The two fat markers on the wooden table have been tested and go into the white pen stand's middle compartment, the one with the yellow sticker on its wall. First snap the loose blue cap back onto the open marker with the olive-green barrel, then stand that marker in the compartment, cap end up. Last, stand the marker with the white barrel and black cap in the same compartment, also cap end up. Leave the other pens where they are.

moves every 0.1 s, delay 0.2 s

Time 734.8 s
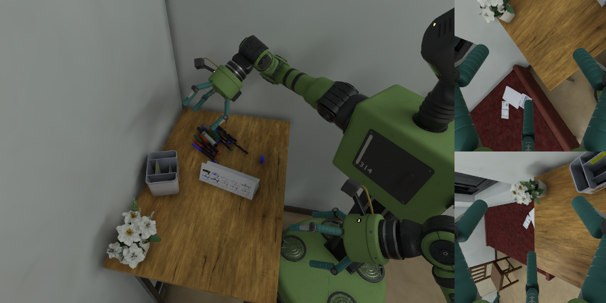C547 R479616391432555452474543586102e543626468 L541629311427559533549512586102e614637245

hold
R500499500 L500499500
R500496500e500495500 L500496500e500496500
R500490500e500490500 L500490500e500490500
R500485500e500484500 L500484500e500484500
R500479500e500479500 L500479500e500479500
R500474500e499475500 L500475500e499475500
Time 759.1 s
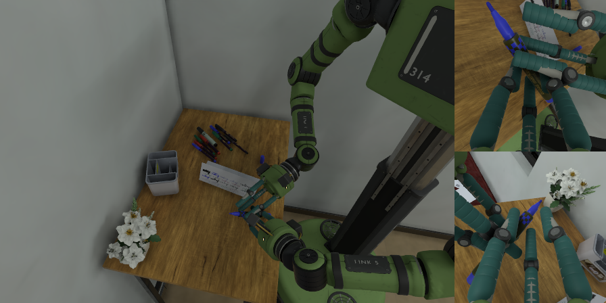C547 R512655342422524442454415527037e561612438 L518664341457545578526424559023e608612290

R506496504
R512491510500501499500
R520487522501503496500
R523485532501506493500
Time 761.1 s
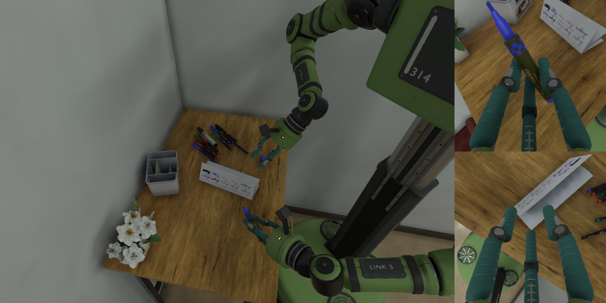C547 R528659391448585486428466560038e559587464 L517665335436534569570486571023e617617294

R509524535502514480500e488481507 L499502495490503521500
R509526535502514481500 L499501495490503520500
R509527535501514481500 L499501496492503517500
R509528535501514481500 L499500497493502513500
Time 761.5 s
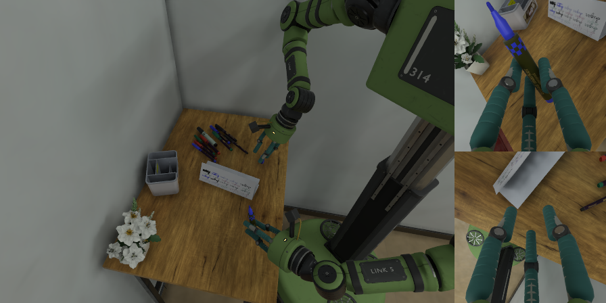C547 R530666401465593494432479570038e555580466 L517666334432528568572509568023e618618297

R509527534501513481500 L499501498496501508500
R508526533501513481500
R507522528501511484500
R506517521501509487500 L501500500
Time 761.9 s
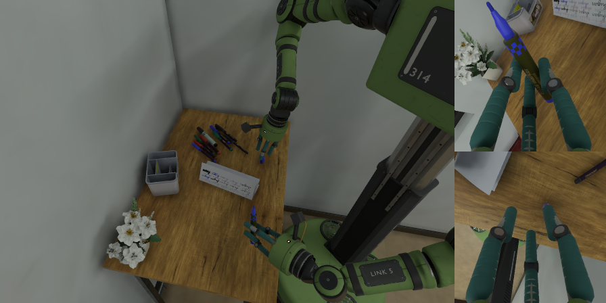C547 R533676413486599500440492579038e551576467 L516666333430524568572521566023e617619299

R504510513
R502505506
hold
hold
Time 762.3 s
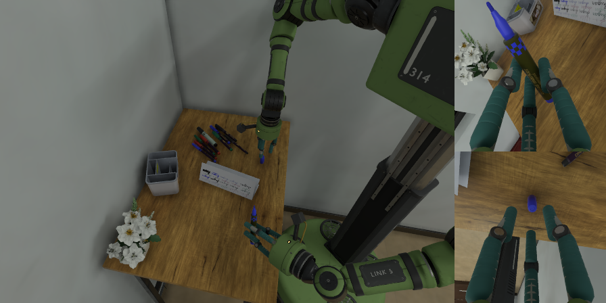C547 R534680419497600501446497584038e549575467 L517666333430524568572522566023e617619299

hold
R500507500
R500515501
R499525501
R498530501
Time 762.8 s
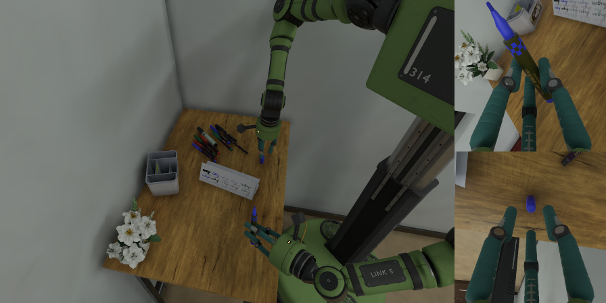C547 R534682419497600501446497584038e550576466 L517666333430524568572522566023e617619299

R498530500
R499526500e511521492
R500516501e508514495
Re505507498
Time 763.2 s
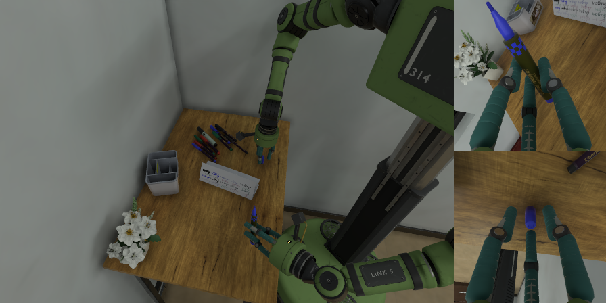C547 R534692419497600501446497584038e553585464 L517666333430524568572522566023e618619299

R500502500
hold
hold
hold
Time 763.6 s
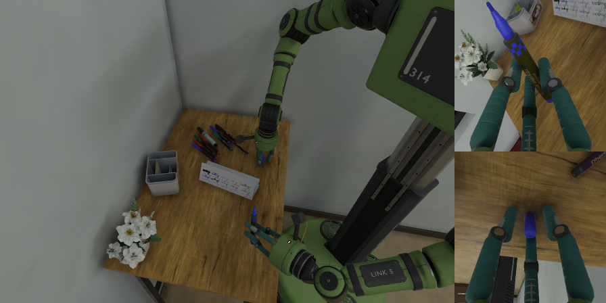C547 R534694419497600501446497584038e555586463 L517666333430524568572522566023e618619299

R500500500500500499462
hold
hold
hold
hold
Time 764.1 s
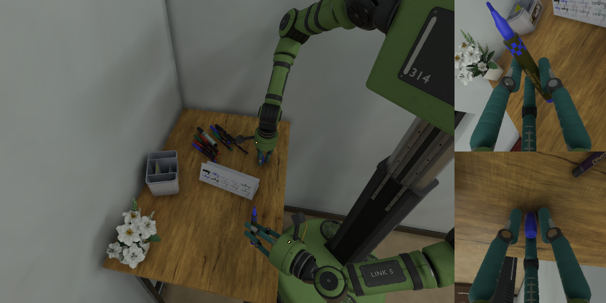C547 R534694419498600501446498584014e554586463 L517666333430524568572522566023e618619299

hold
R500494500
R501485500
R501470498499500500500
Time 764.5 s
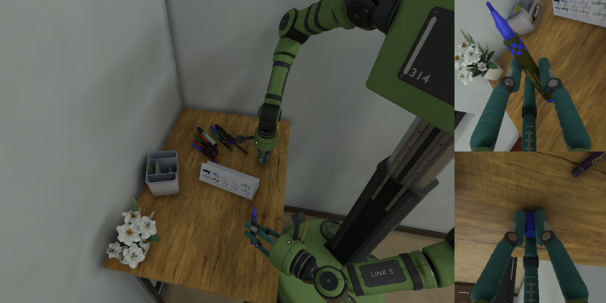C547 R534694419498600501446498584014e554586463 L517666333430524568572522566023e618619299

R502456494499501500500
R499447485498504499500
R497444474497508498500e480467505
R493444464496511498500
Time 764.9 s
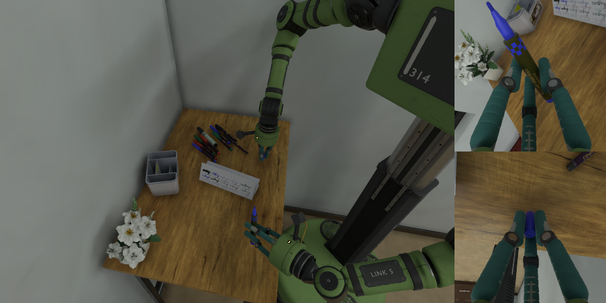C547 R534683418497600501446498584014e549576466 L517666333430524568572522566023e618619299

R492445459495513497500
R490447456494513497500
R490449454493514497500
R489453450492515498500
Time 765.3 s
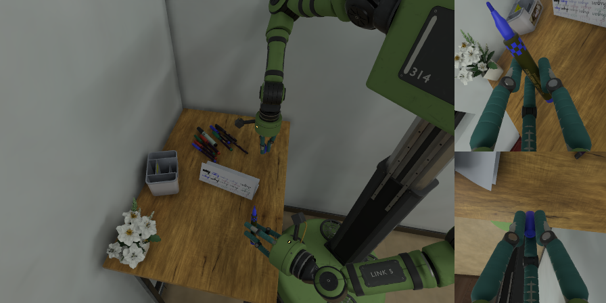C547 R532665407500600496457503590014e543569466 L517666333430524568572522566023e617619299

R488457446492517499500
R488463442491518499500
R487468438490519499500e502556471
R487474436489520500500e500559462
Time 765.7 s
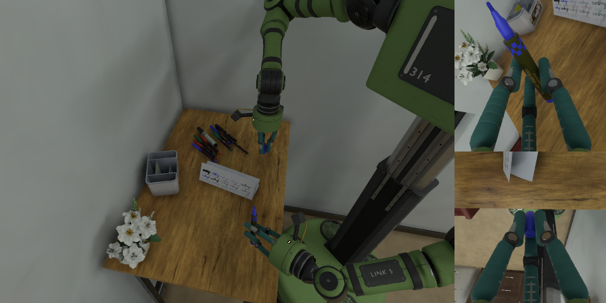C547 R529649390500599488474512596014e542576462 L517666333430524568572522566023e617619299

R486479435489521500500
R486482435489521500500
R486483435488521500500
R487486436489520501500
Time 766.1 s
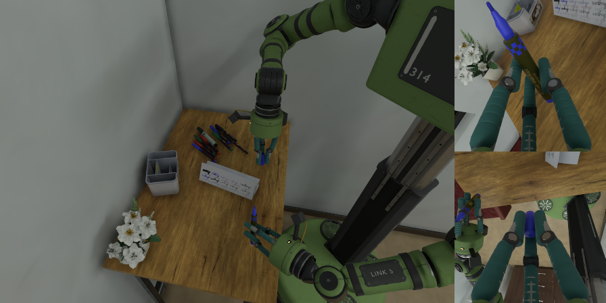C547 R524641369497597476496524597014e541595449 L517666333430524568572522566023e618619299

R488492439489519501500
R491501450492515501500
R494512467e508519472
R497516483e509511487
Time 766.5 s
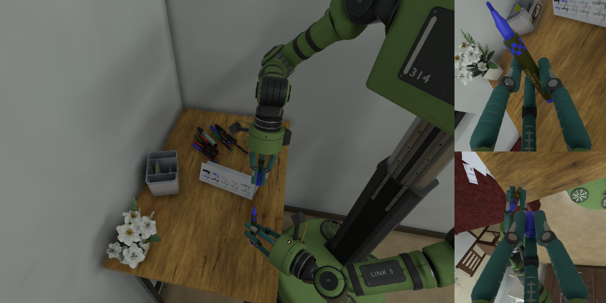C547 R520637348490594466518535592014e540606431 L517666333430524568572522566023e618619299

Re507506496
R500506499499500500500
hold
R500500500
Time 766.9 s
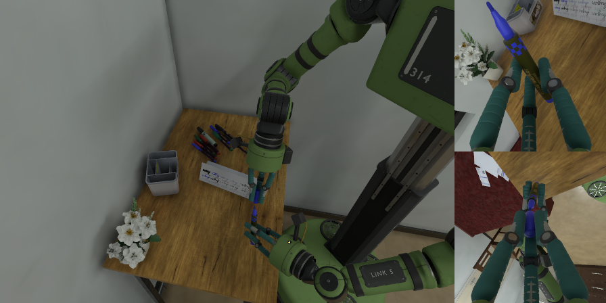C547 R519641342488592464523538590014e542609427 L517666333430524568572522566023e617619299

hold
R500501500
R500505498
R500510496
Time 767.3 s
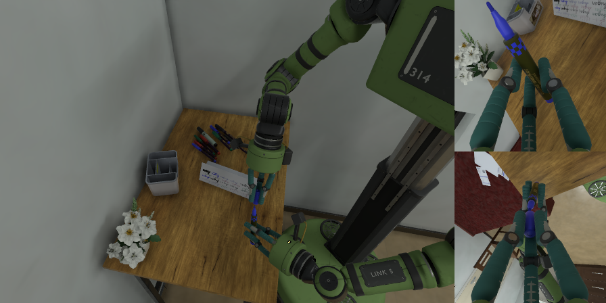C547 R519641342488592463523538589014e543609428 L517666333430524568572522566023e617619299

R500513495
R501513496
R501510497
R500507497
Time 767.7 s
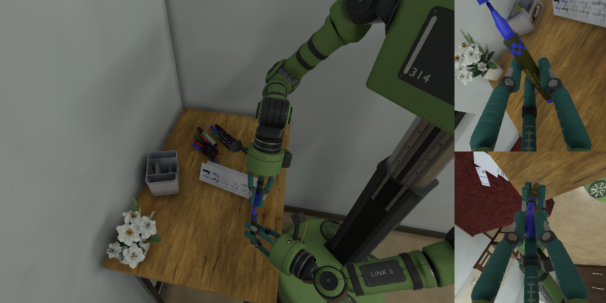C547 R519644341488592463523538589014e543610427 L517666333430524568572522566023e617619299

R498504497
R497503497
R496502498501499498500
R496501498502498496500
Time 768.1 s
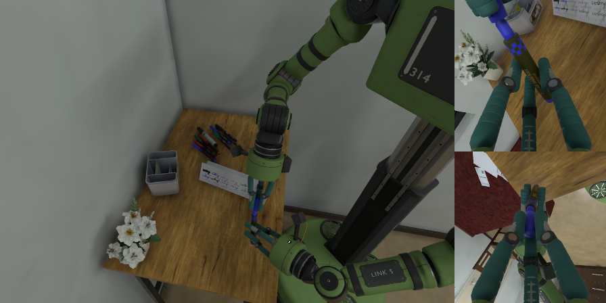C547 R519646340488592463523538589014e544610426 L517666333430524568572522566023e617619299

R497502498503498494500
R498502499503498493500
R500503499503498493500
R502503500503498494500
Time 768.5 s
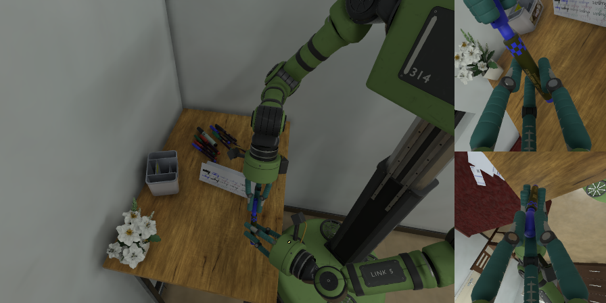C547 R518647339493594466523535591014e541610423 L516666333430524568572521567023e617619299

hold
R502501500501499498500
hold
hold
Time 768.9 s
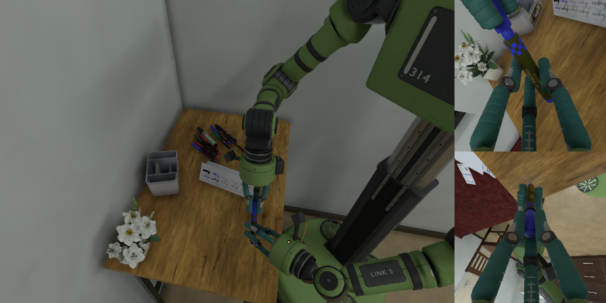C547 R518648339500595468523531592014e540609422 L517666333431524568572522566023e617619299

hold
R500506498
R500512496
R501517495
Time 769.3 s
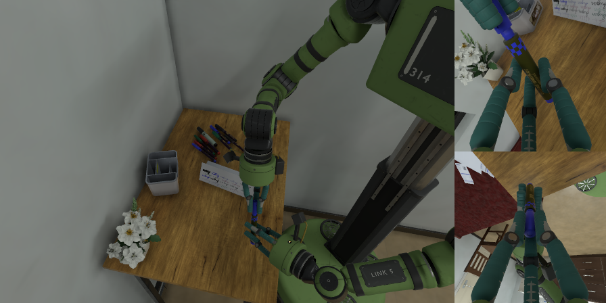C547 R519648339500595468523531592014e540609422 L517666333431523568572522566023e618619299

R501517495
R501517495
R500517496
R500515497
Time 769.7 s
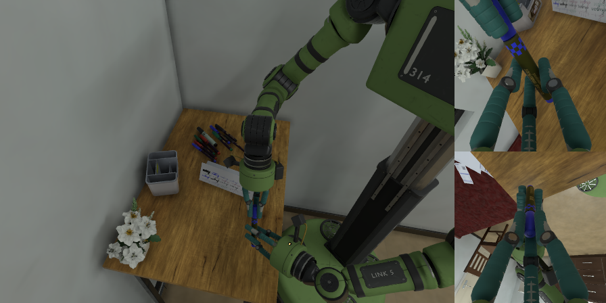C547 R519652337501595468523531592014e541610421 L517668332430526567572521566023e618619299

R500511499
R500504501
R500497504
R500492505
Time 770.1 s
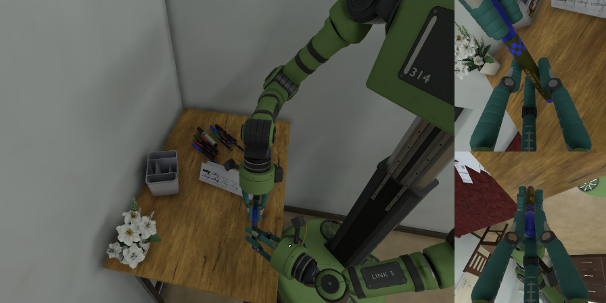C547 R519652337501595468523531592014e541610420 L517669331430526567572521566023e618619299

R500490505
R501492504 L498494503501501501500
R501495502
hold
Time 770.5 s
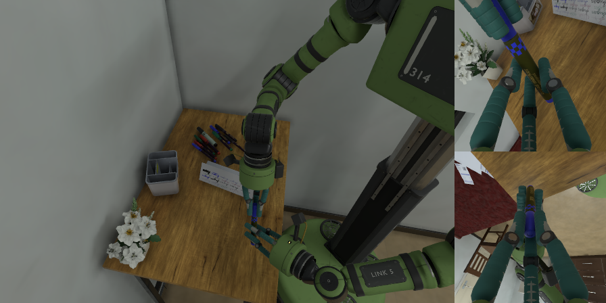C547 R518650338500595469523531592014e540609421 L517666333431524568572522566023e617619299

hold
hold
L500502499500499500519
hold
L500502499
